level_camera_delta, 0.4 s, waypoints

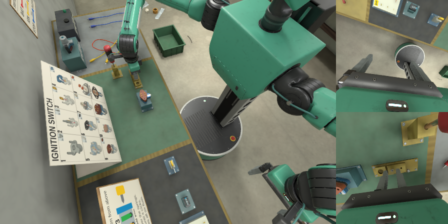R -157 724 574, 0 100 0, -37 0 93, 24. L 296 510 2, 0 100 0, -49 0 87, 110. Base. Camera 765, 3 90 44, 100 -3 0

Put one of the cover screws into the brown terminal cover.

R499516500500499500484 L500500500 B500500500
